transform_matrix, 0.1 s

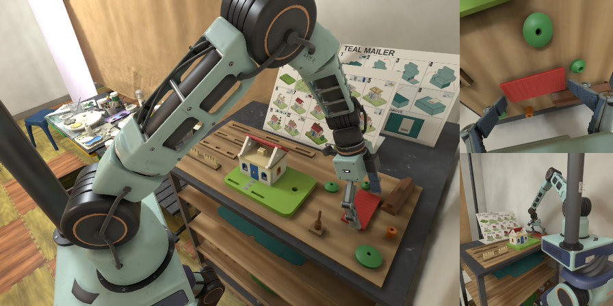R 588 -90 26, 14 -35 -93, 93 36 0, 138. Base. Camera 113 -353 598, 30 74 -61, 89 -45 -11
matrix: -0.331 0.933 0.140 0.588 0.864 0.360 -0.352 -0.090 -0.379 0.004 -0.926 0.026; gripper: 0.138
base: 0.000 0.000 0.000

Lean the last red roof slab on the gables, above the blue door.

matrix: -0.332 0.933 0.141 0.588 0.864 0.360 -0.351 -0.089 -0.378 0.005 -0.926 0.021
